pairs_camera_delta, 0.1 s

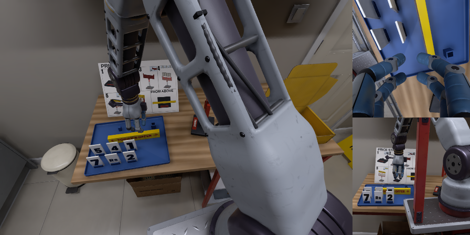R -164 37 699, 1 68 73, 9 -73 68, 17, tips 18 -16 147, 18 17 147, -18 17 147, -18 -17 147. Base. Head -17 47. Camera 1505, 0 -68 -73

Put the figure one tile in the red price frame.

position x=-39 y=+24 z=+2 rotation rx=+0.0 ry=-8.2 rz=-8.0 grip=-1 thumb thumb_x=+0 thumb_y=+0 thumb_z=-1 index index_x=+0 index_y=+0 index_z=+0 middle middle_x=+0 middle_y=+0 middle_z=-1 ring ring_x=+0 ring_y=+0 ring_z=+0 | base forward=+0 left=+0 turn_left=+0.0
